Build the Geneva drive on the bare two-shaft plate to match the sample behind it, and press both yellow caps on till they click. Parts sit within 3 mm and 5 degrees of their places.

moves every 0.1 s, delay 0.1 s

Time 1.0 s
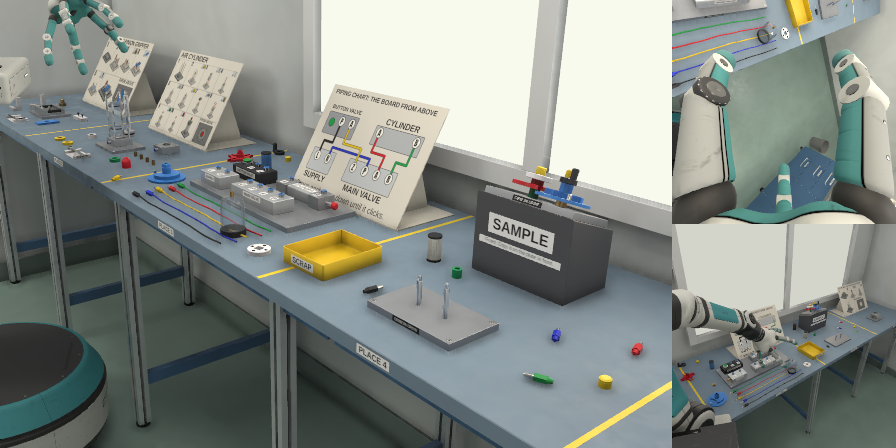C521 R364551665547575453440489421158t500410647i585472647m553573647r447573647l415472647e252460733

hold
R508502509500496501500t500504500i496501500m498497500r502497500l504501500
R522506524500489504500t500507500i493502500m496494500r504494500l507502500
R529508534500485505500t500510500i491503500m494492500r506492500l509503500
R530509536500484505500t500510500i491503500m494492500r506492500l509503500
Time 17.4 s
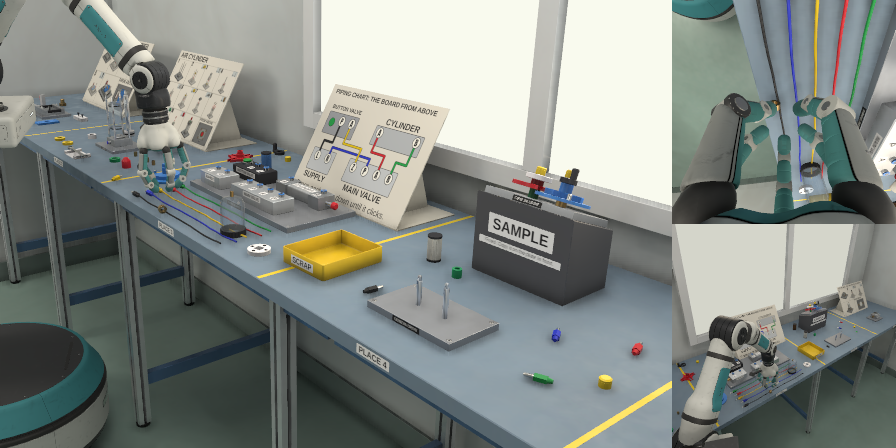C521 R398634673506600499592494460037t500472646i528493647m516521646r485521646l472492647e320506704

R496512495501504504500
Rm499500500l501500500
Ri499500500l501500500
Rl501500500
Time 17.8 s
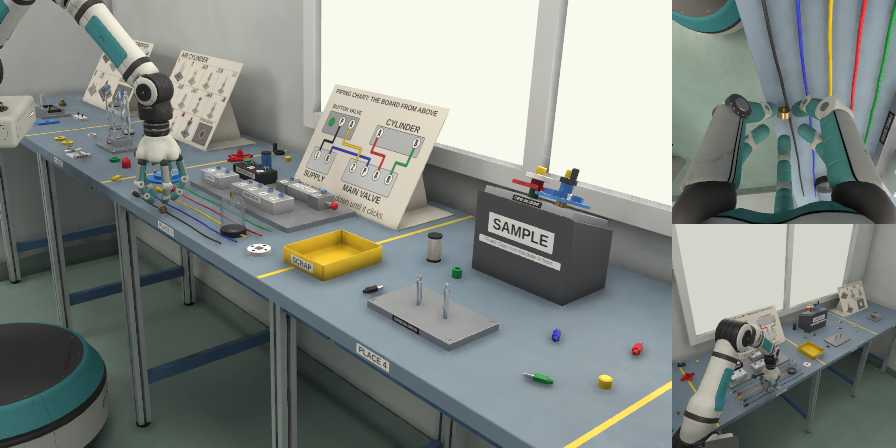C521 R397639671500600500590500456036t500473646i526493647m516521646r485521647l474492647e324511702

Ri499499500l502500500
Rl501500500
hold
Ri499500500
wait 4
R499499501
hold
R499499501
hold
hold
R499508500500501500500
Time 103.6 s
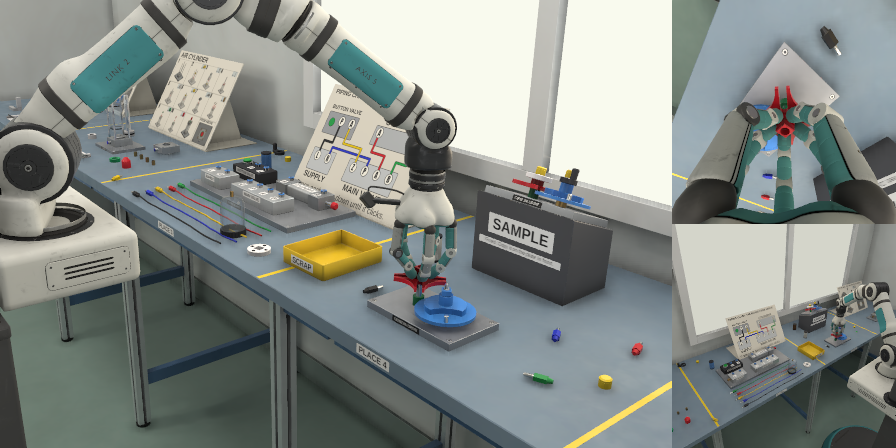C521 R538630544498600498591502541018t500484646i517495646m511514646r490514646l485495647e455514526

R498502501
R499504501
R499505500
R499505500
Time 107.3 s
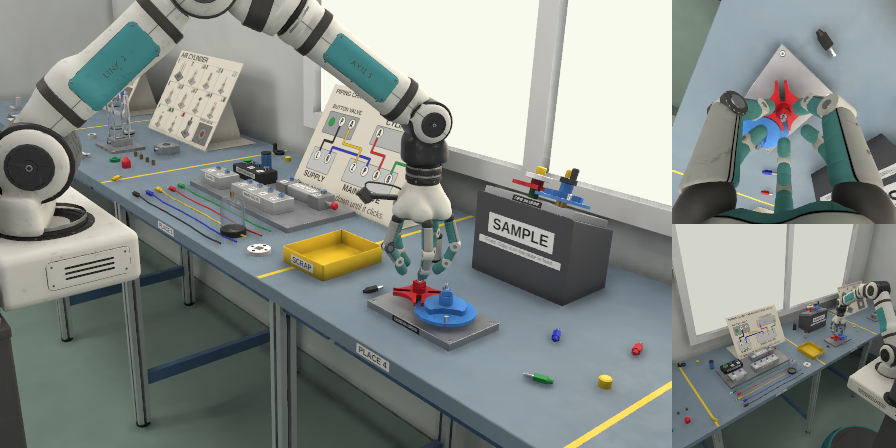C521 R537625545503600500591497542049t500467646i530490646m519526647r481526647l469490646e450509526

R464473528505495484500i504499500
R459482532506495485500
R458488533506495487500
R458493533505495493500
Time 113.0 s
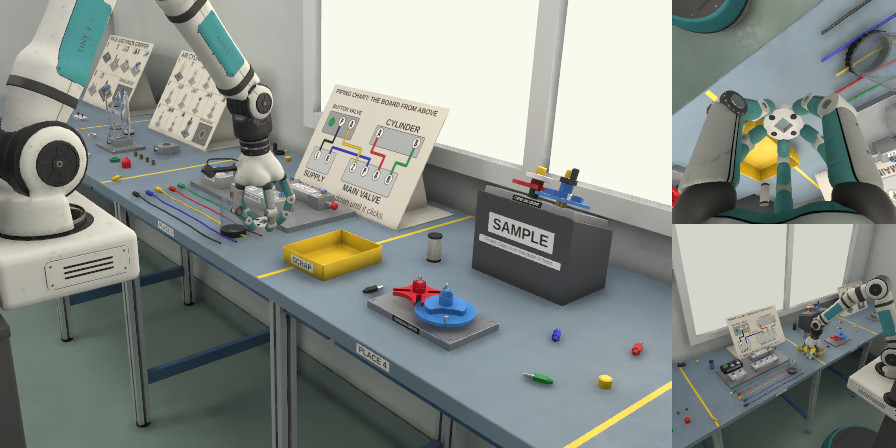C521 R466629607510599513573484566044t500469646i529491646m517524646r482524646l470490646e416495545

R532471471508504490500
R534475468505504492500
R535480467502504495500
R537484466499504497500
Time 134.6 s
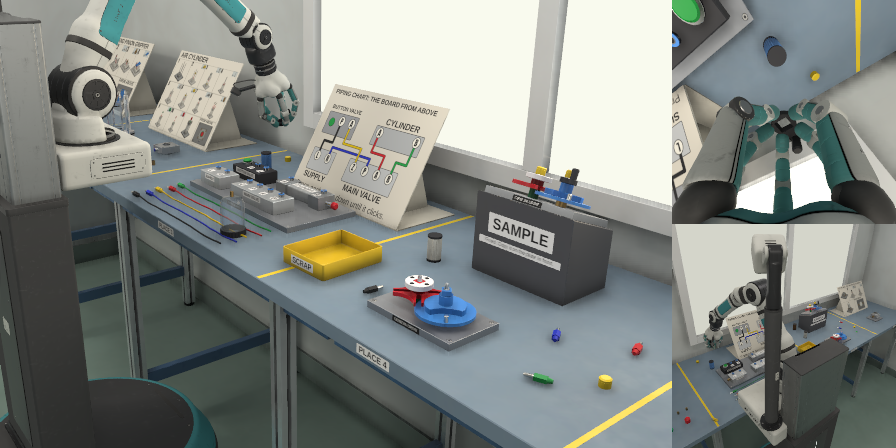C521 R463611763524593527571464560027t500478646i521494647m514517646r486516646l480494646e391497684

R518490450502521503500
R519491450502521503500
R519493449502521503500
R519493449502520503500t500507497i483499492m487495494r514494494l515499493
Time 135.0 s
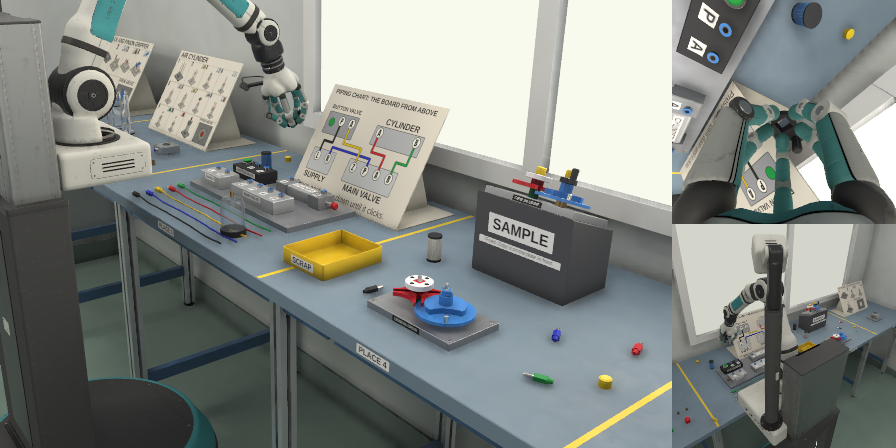C521 R471607741527593523588466533027t500478646i521494647m514517646r486516646l480494646e389492673

R519494449502521502500
R519495449502521502500
R520496450503521502500
R520497449503521502500
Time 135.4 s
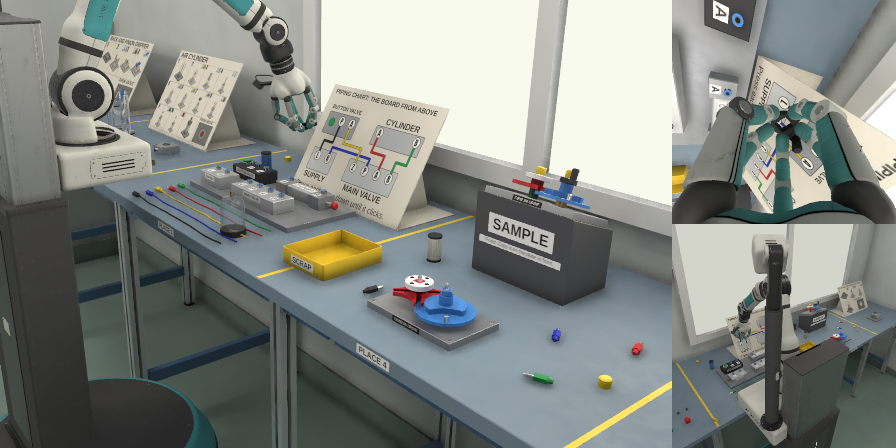C521 R480605719530594517595469502027t500478646i521493647m514517646r486516646l480494646e387490666

R520497449503521501500
R520497450503521501500m487496495r515495494l515498493
R521499450502521501500
R521500450502521501500
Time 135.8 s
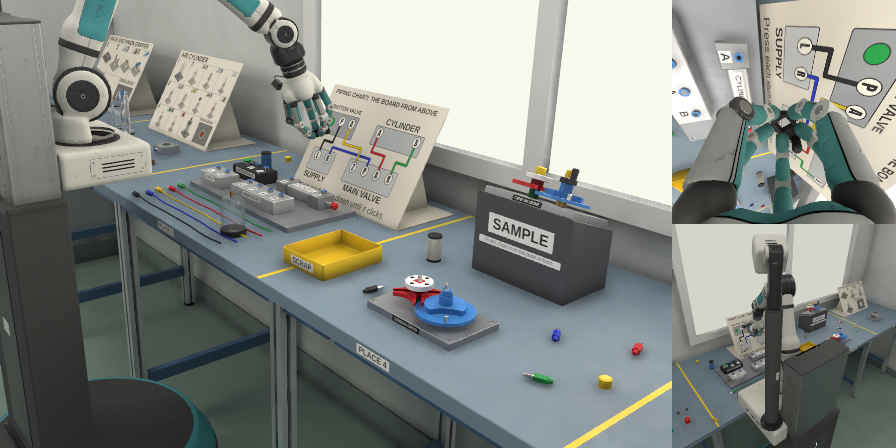C521 R489604697532594512591472470027t500478646i521493647m514517646r486516646l480494646e388490660

R521500450503521500500
R521501450503521500500
R521502451503521500500
R522502451503521499500
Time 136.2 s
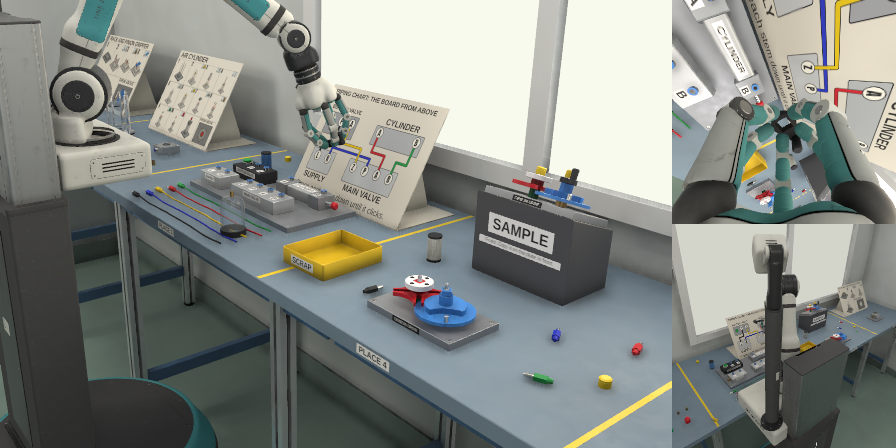C521 R499605675534594506578476442027t500478646i521493647m514517646r486516646l480493646e393491656

R522503451502521499500
R523504452502521499500
R522506455503520499500
R520506460504518499500
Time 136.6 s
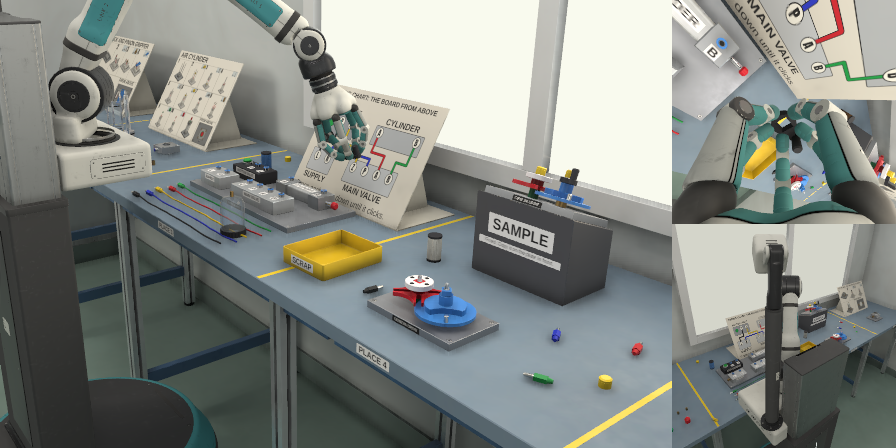C521 R509607654536593499555479419027t500478646i521493647m514517646r486516646l480493646e400494652

R517505467504514499500
R513504475503510499500
R506503487501506499500
R501500496500502499500
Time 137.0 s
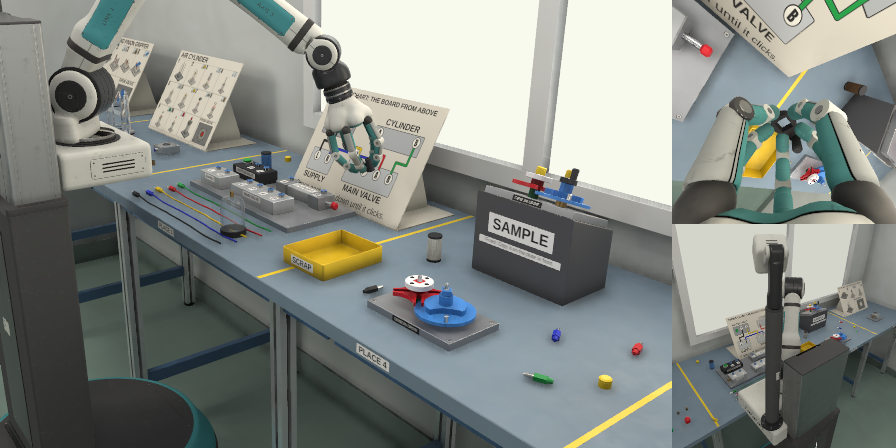C521 R517610641536593498538483409027t500478646i521493647m514517646r486516646l480493646e407497648

Rr516495493l515497493
hold
hold
Ri483500491m486496494l514502493
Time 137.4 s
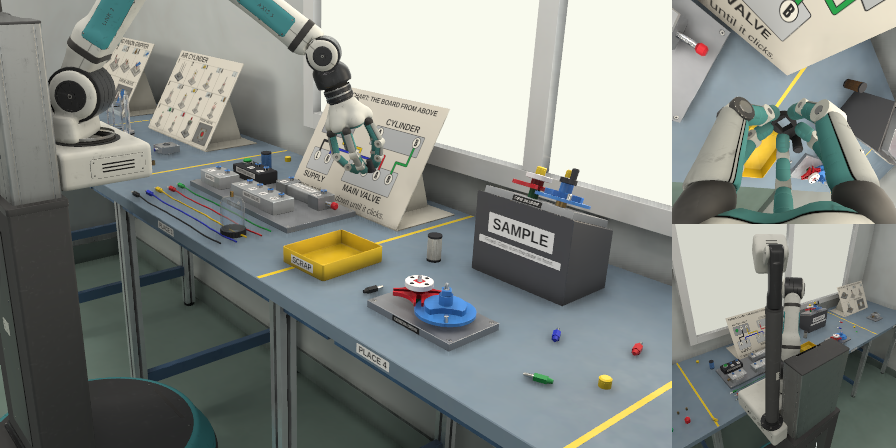C521 R517610640536593497537483409027t500478646i521493647m514517646r486516646l482489646e408498647

R498499501i483500491l512506493
Ri485503492m485494493r516493492l509509494
R499499501t500504498i487506493r516492492l509509495
Ri489508494r515490491
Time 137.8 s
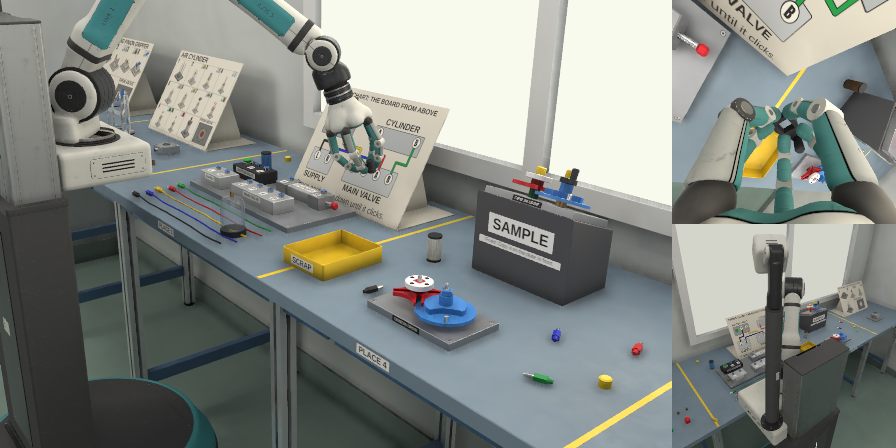C521 R517610641536593497537483409028t500480645i517488645m514519647r487519647l483490645e407498648

Ri489508494
Ri490509494m485492492r514489491l509508495
Rt500502499m486491492 B499498500
Ri490509494r514488491l508509495 B497493500
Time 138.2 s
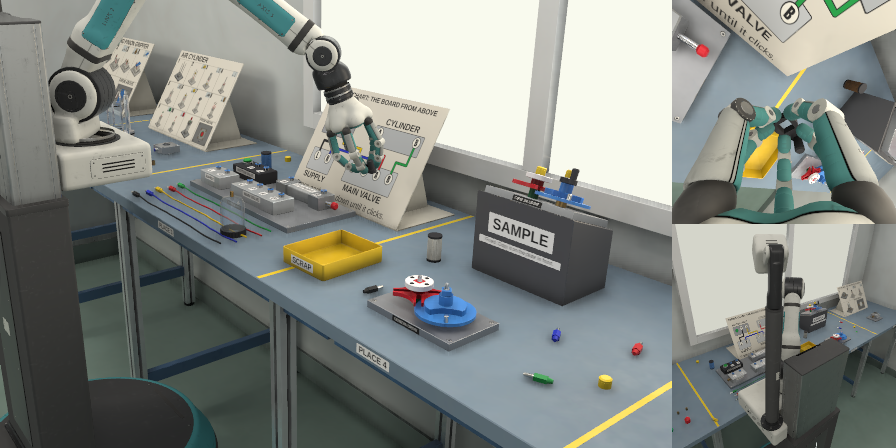C521 R517610641536593497537483409029t500481644i517490645m514520647r486519647l483491645e407498648

B493486500
Ri491509495m487490492l508510495 B489479500
Rt500501500i491510495r514487491 B486473500
Rm487489492 B484467500
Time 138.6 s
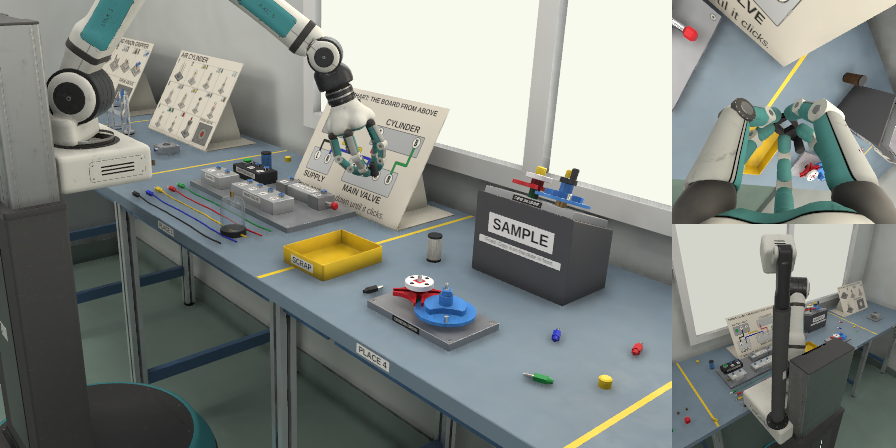C521 R518610633537593497537483409029t500481644i517490645m514520647r486519647l483491645e409497641

Ri492511495l507510495 B481461500
R500500499r513486490l507511495 B478456500
Rt500500499 B476452500
Ri492511494m487488491l506511495 B475450500
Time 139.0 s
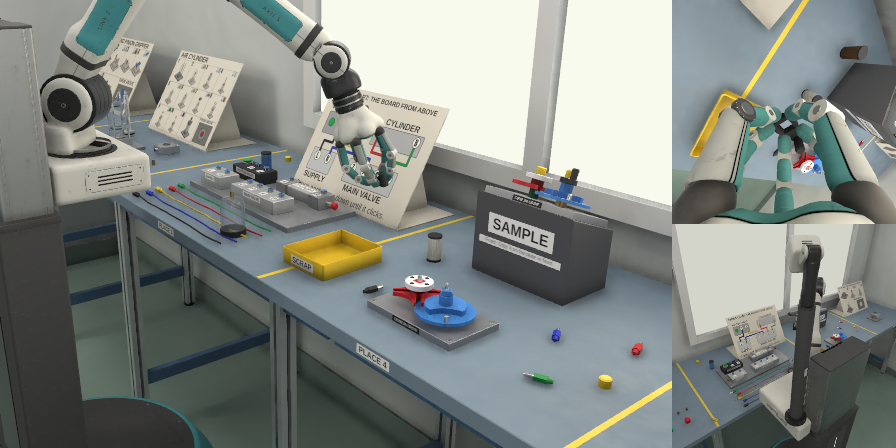C521 R522610614536593497537483409029t500481645i518491646m514520647r486519647l483492645e412498623

Rt500499500i493512495m488488491r513485490l506512495 B474448500
Rt500505498i489507494m491487493r510486492l510506494 B474447500
B474447500
B474448500
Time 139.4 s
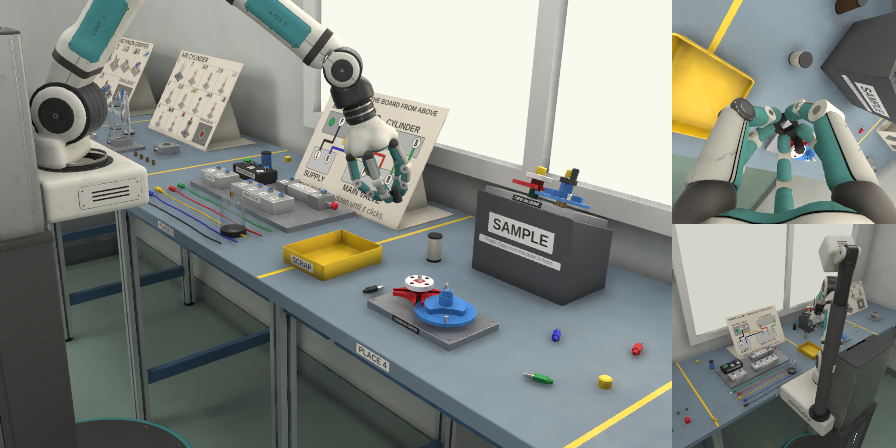C521 R528610589536593497537483409029t500481644i517491646m514520647r486519647l483491645e418498599

B475450501
Rl509508494 B477453501
B479457500
Rm490487492 B481462500
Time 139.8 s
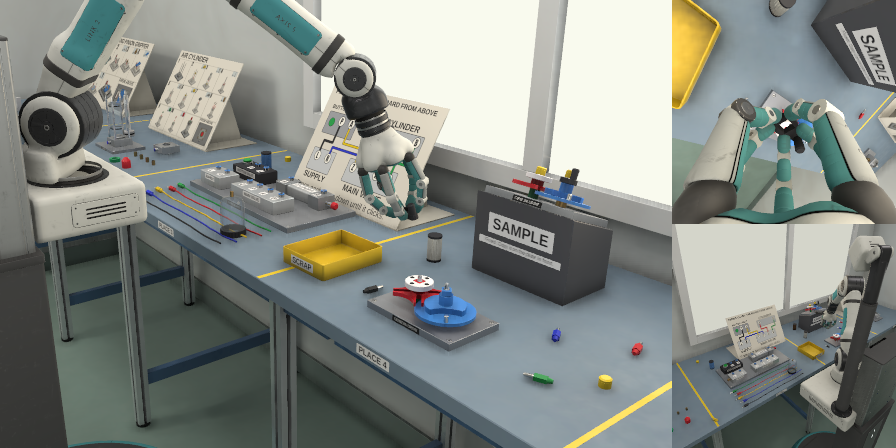C521 R533610565536593498538483409028t500482644i517490646m514520647r486519647l483491645e423498575

B484468500
B487474500
Ri489509493 B490481500
B494488500
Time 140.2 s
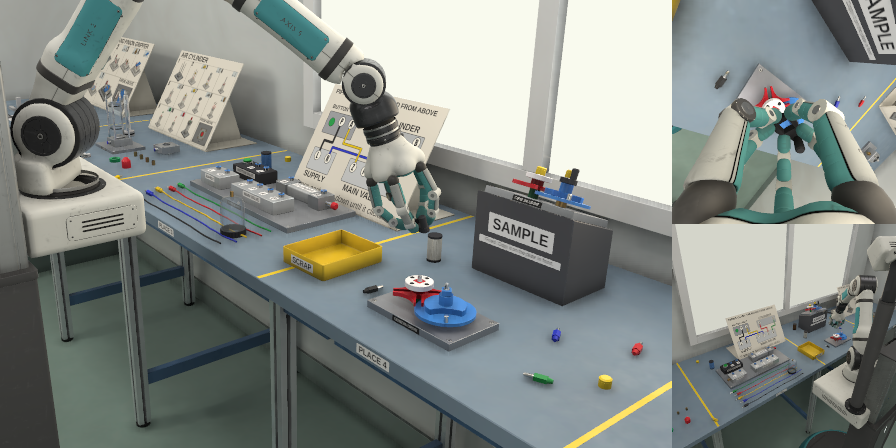C521 R536610551536593498538483409028t500482644i517490646m514520647r486519647l483491645e426498559

hold
Ri490509494
Rl509509495
hold
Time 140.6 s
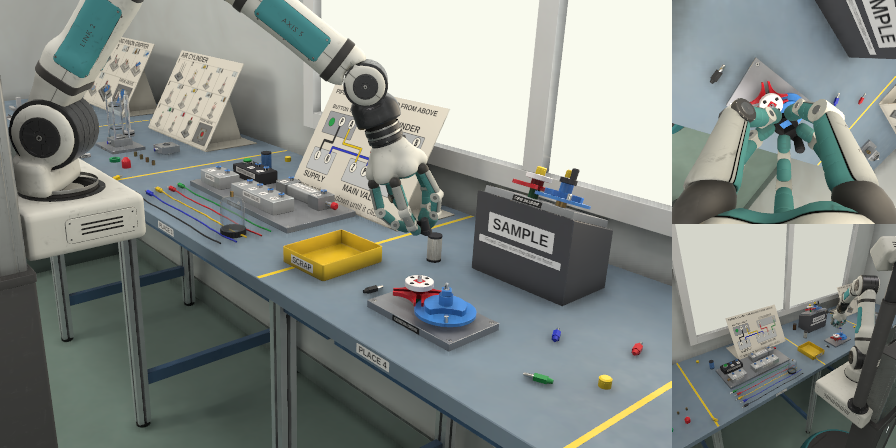C521 R536610549536593497538483409028t500482644i517491645m514520647r486519647l483491645e427497555

hold
Rl509509494
hold
hold
R505503492502506504500t500503498m490488492
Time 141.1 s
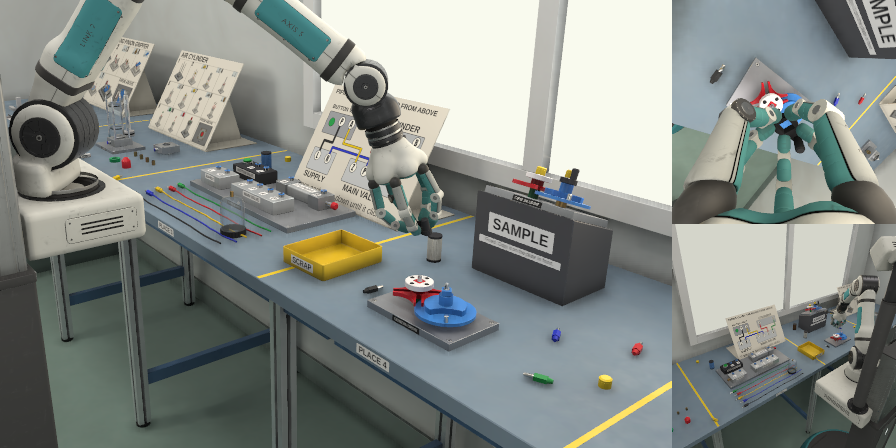C521 R536610549536593497537483409028t500482644i517491645m514520647r486519647l483492645e427498555

R510507484504511507500
R514509480505513509500
R514509479505514509500t500503499
R514509479504515509500
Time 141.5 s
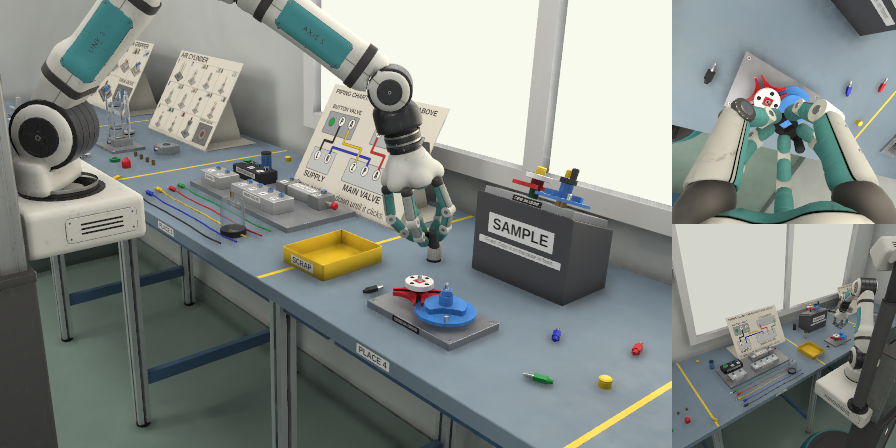C521 R541613542525597498524492403028t500482644i517491645m514520647r486519647l483492645e434503553

R513510480503515510500
R513512482502515510500i490510494
R511514483502514509500
R507518487501512507500
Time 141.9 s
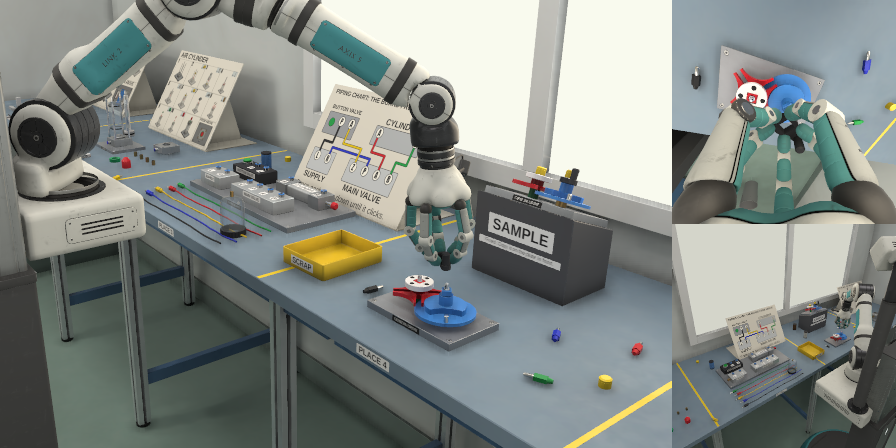C521 R547619534510599498502498400028t500482644i517491645m514520647r486519647l483492645e446514549

R504521493500510506500
R501519498
R500513500
R499506500500500499500l508509495
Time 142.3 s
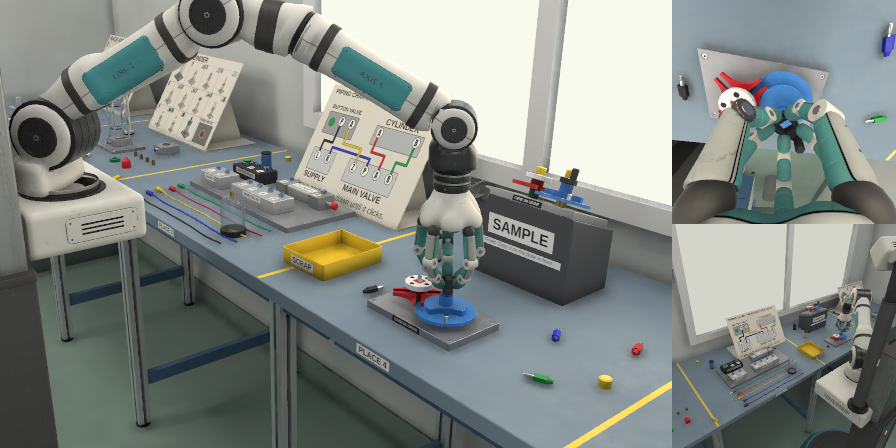C521 R549628531502600498490498400028t500482644i518491646m514520647r486519647l483492645e454524547

hold
R498499500500500500500t500502499
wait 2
Rl508510495
hold
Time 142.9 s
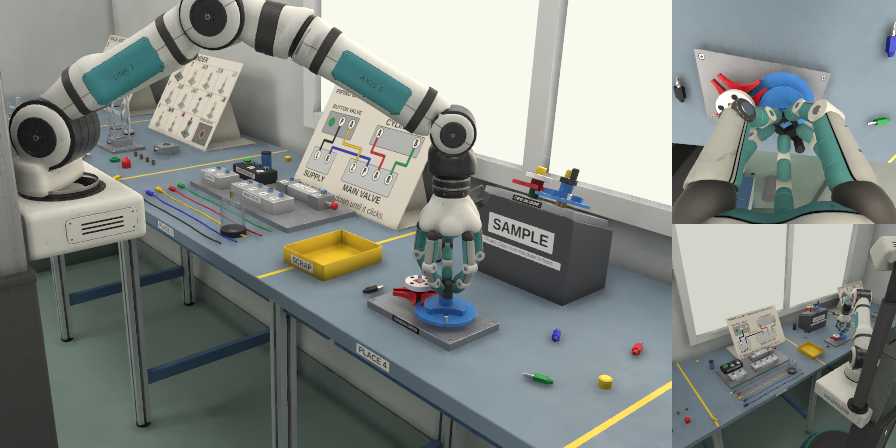C521 R548629531502600498490499400028t500482644i518491646m514520647r486519647l483492645e455525546

Rm490487492r511486491
Rt500503498i490504494m495493496r507491494l510504494
Rt500502499m499498500r502496498
Ri491502495
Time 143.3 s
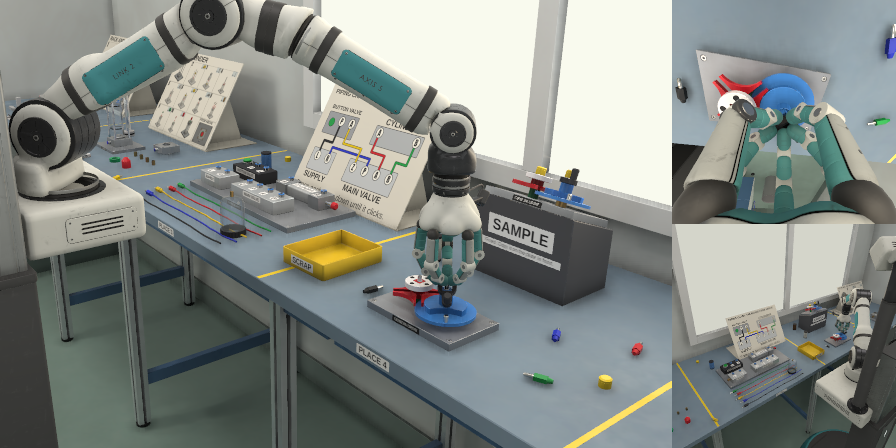C521 R549629532503600498490499400009t500484643i516496645m507509640r494508641l483496645e455525547

Rr501499499l510502495
hold
hold
R499499500l509503495
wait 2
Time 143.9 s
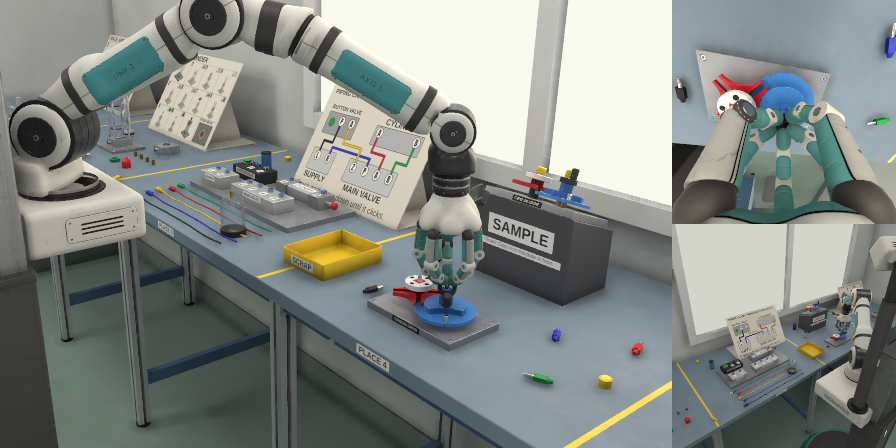C521 R549628531503600498490499400008t500485643i516495644m507508641r494507641l483495645e455525547

hold
Rl509503495
Rt500499500i493503496m499501500r501500500
Rt500495502i499501499m503506502r497505502l502500498
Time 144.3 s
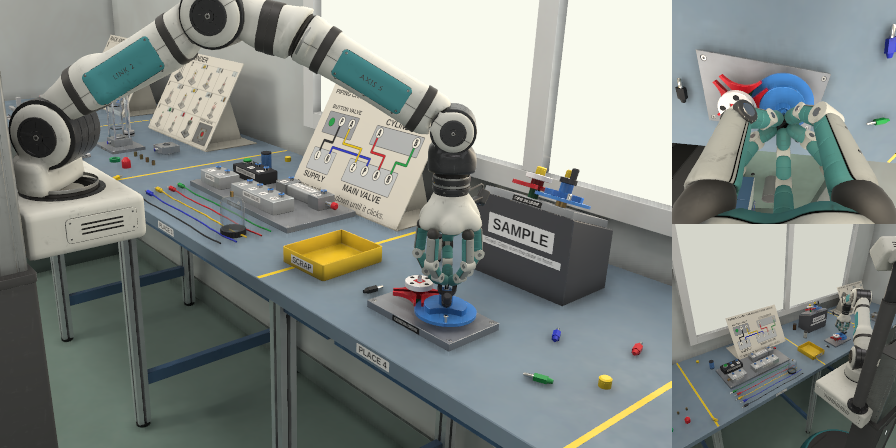C521 R549628532503600498490499400008t500485642i515495644m507508641r494507641l483495645e455525547

Rt500488504i509498502m508513505r491513505l492497501
Rt500485504i514496503m511516505r488517506l487496502
Ri515496502r490514504l486496502
Ri509497501l492497502
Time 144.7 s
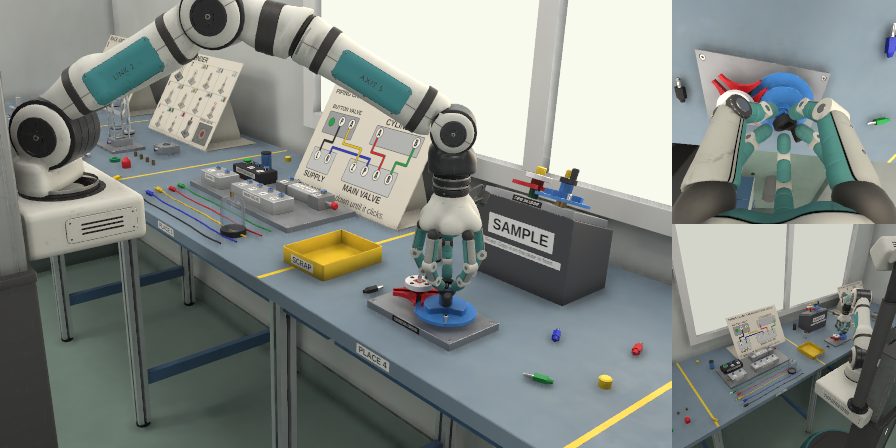C521 R549629531502600498490499400037t500472646i524492646m515521646r485520646l475492646e455525547

Rl497499501
Ri501500500
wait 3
R499498500
R499496500
R498494500
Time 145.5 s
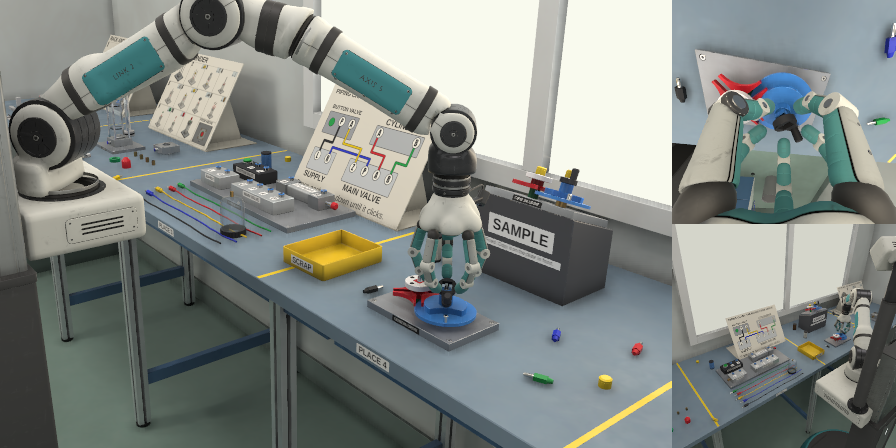C521 R549628531502600498490499400047t500469647i530490646m519525647r481526647l470490647e455525547

R498493500
R498492498501501501500
R498492494502502502500
R498493489
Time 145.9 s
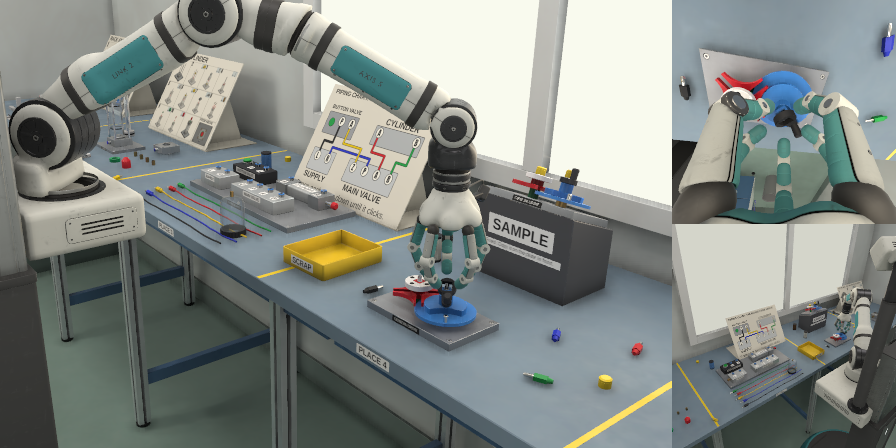C521 R548626531502600499490499401047t500469647i530490646m519525647r481526647l470490647e454524546

R497495485
R497497485
R497499487
R497501490
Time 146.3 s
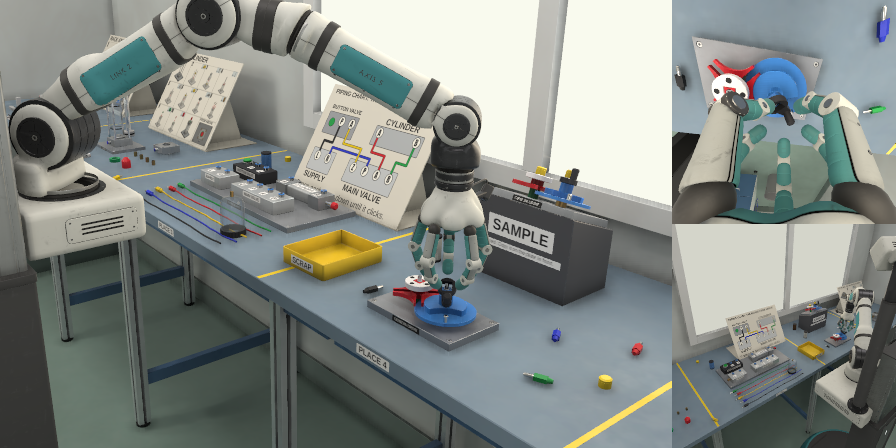C521 R548624525501600500489500401047t500469647i530490646m519525647r481526647l470490647e454524544

R498501493
hold
R499499500
hold
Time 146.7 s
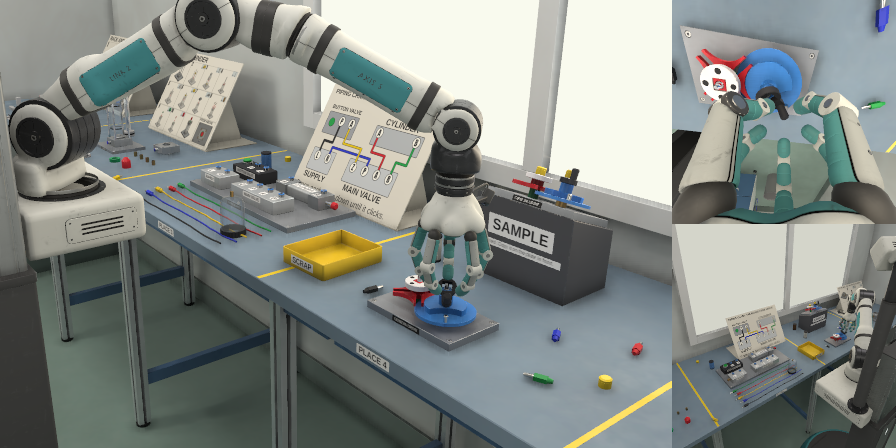C521 R547625522501600500489500401047t500469647i530490646m519525647r481526647l470490647e454525542

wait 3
R499500502
R499502504500500501500
R499502505
R499501504
R499501504
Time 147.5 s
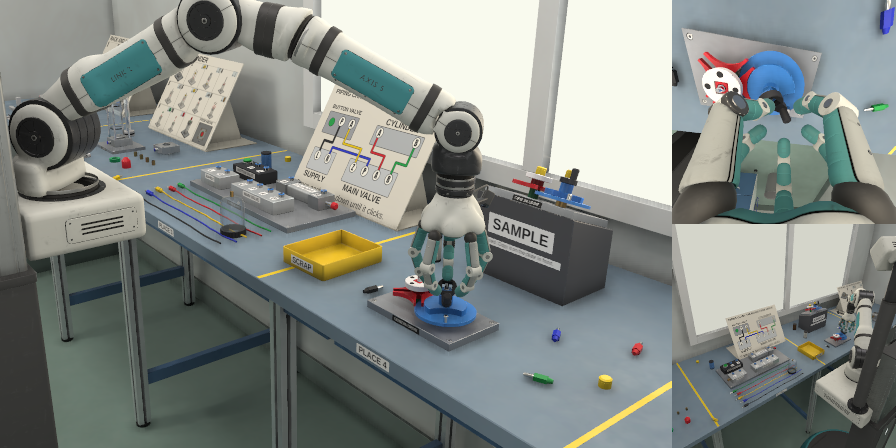C521 R548626523499600500489500401047t500469647i530490646m519525647r481526647l470490647e455526543

R499501504
R499501504
R499501504
R499501505
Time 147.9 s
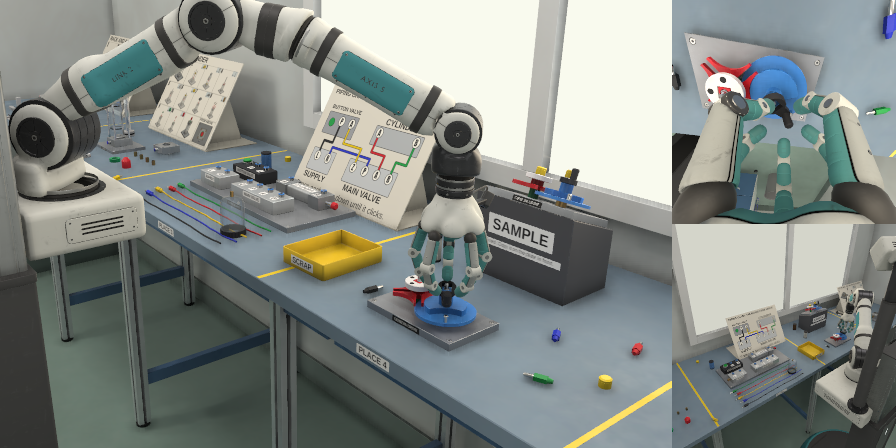C521 R548627525500600500489500401047t500469647i530490646m519525647r481526647l470490647e455526543

R499503504
R499504503t500499500
R499504502
R499504501
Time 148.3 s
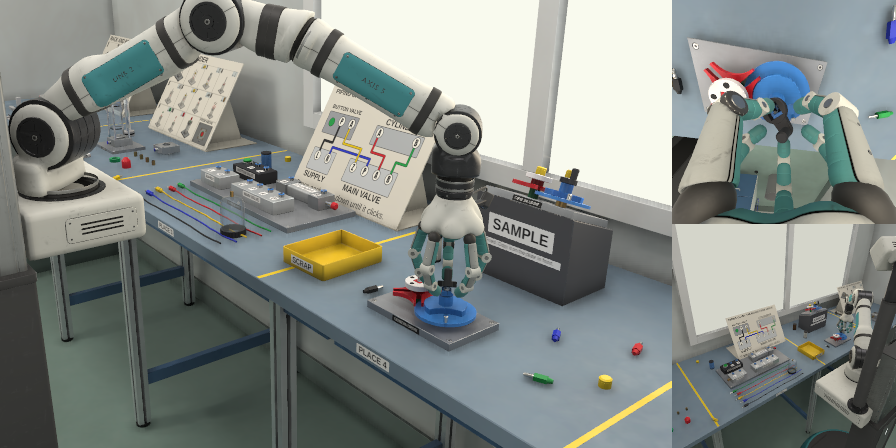C521 R548628527500600500489500401048t500468647i530490646m519525647r481526647l470490647e455526544

R499504500
hold
Rt500501500
hold
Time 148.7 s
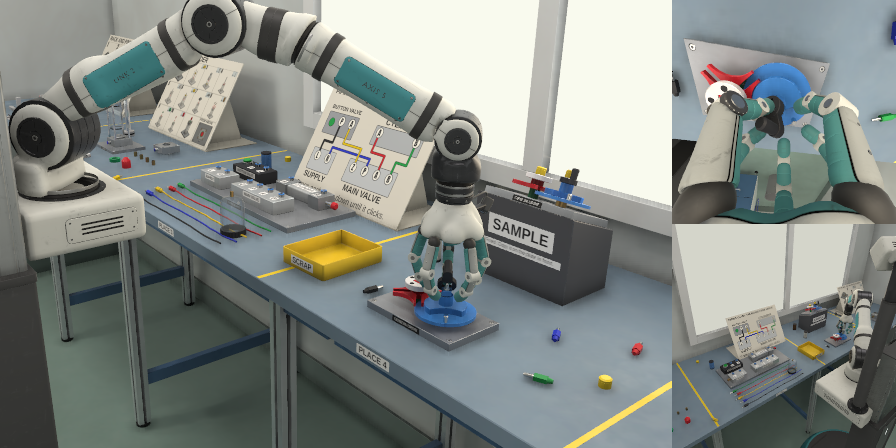C521 R548630527499600500489500401047t500468647i530490646m519525647r481526647l470490647e456527544

hold
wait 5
R498499499502500499500
R498499498504500499500
R498500497507500499500
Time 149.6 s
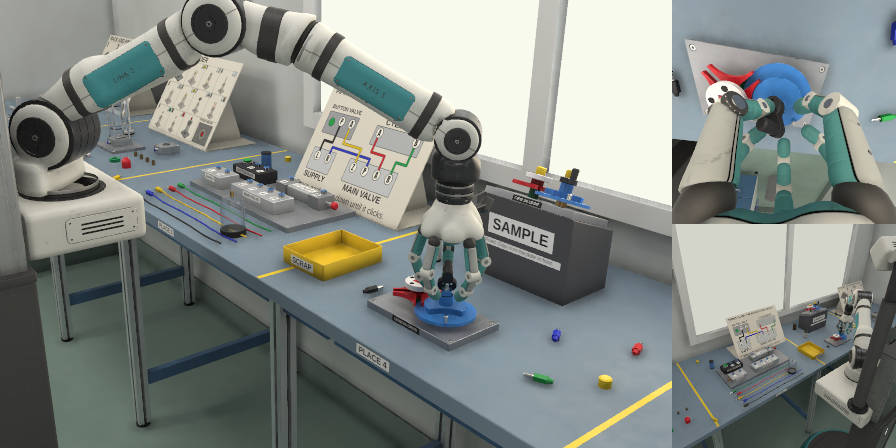C521 R548630527500600501489501401047t500469647i530490646m519525647r481526647l470490647e456527544

R499501498510500499500
R499502498513500498500
R498503498514500498500
R498502498510500499500
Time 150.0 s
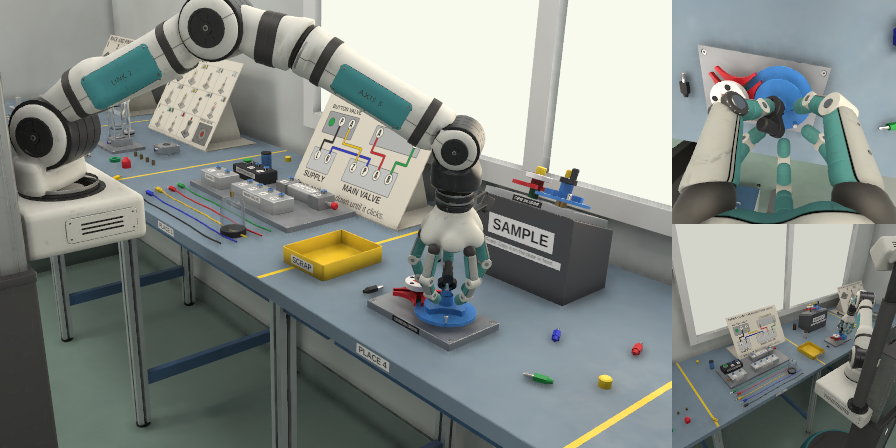C521 R548631527502599516489516402047t500469647i530490646m519525647r481526647l470490647e456529539

hold
hold
hold
Rt500499500
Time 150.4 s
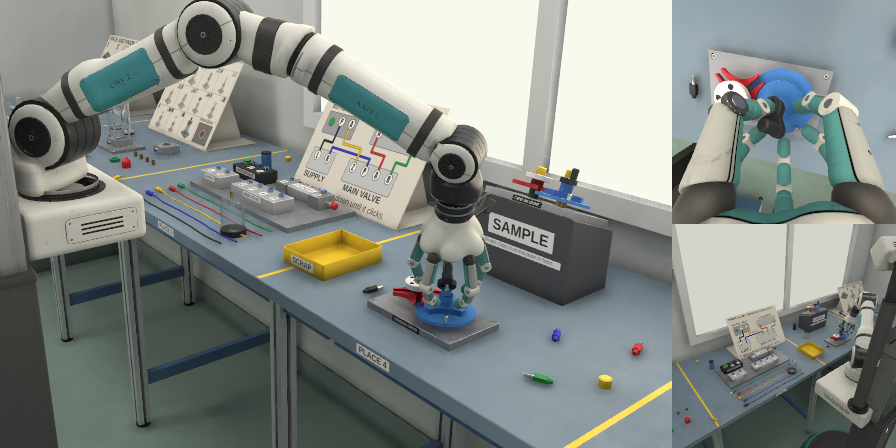C521 R548631526502597524489524404047t500469646i530490646m519525647r481526647l470490647e456530537

hold
hold
R499497501493500501500
R499495502486500501500
R499494503484500501500t500499500
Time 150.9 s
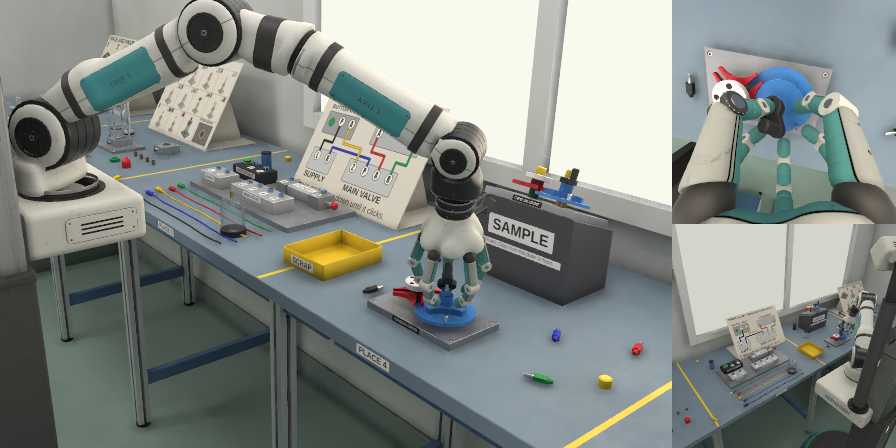C521 R548631526501598518489518402047t500469646i530490646m519525647r481526647l470490647e456530538

R498494502485500502500
R499494501490500501500
hold
R499497500
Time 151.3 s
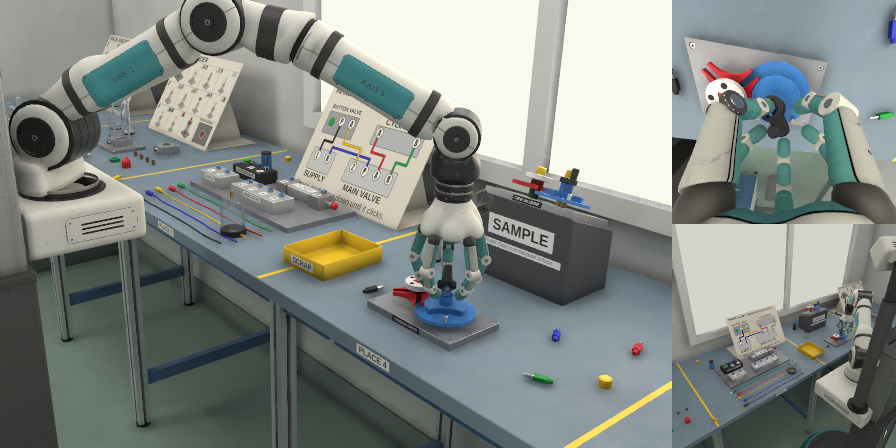C521 R548629526500600500489500401048t500468646i530490646m519525647r481526647l470490647e455527544

R499497501t500501500
R499497501
R498497501
hold
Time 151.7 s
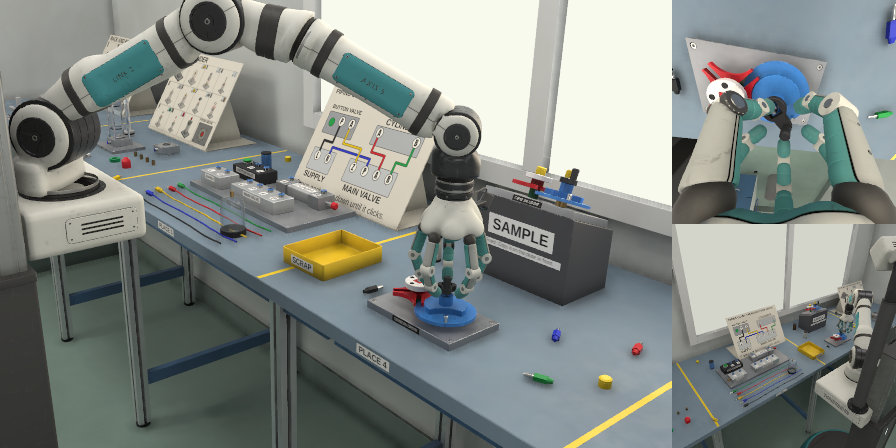C521 R548628527500600500489500401047t500469646i530490646m519525647r481526647l470490647e455526544

hold
hold
hold
R499499500
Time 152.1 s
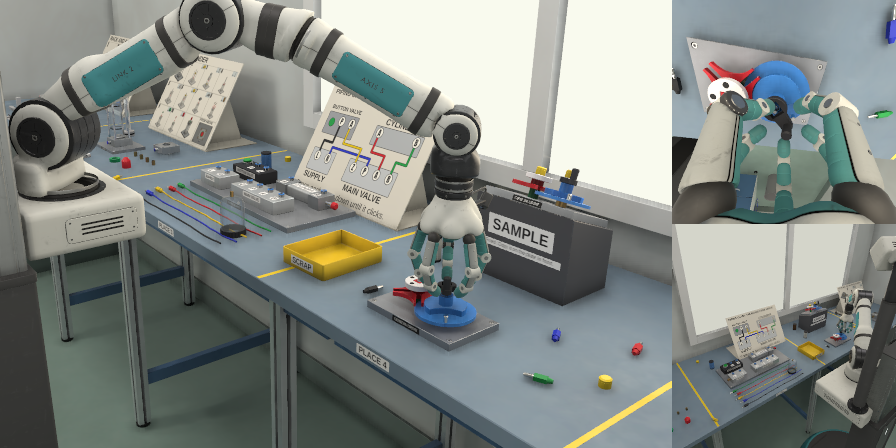C521 R548628527500600500489500401047t500469646i530490646m519525647r481526647l470490647e455526544

hold
hold
hold
R499498503
R499498506
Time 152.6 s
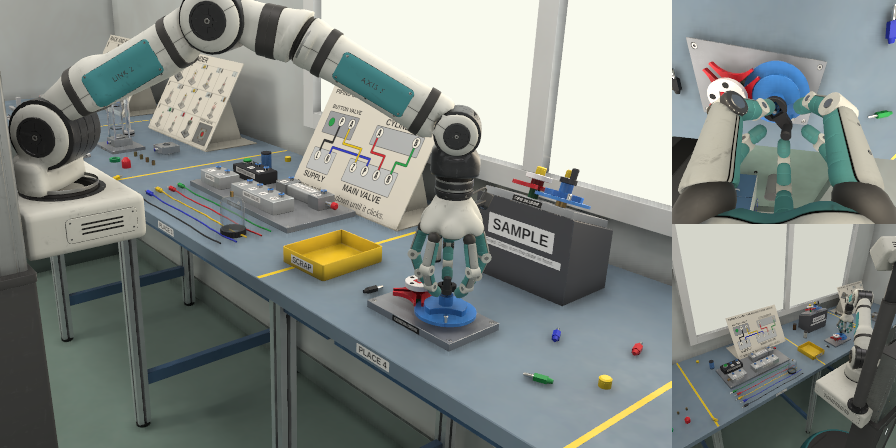C521 R548628527500600500489500401047t500469646i530490646m519525647r481526647l470490647e455526544

R500499506
R500499504
R499499501
R498499499
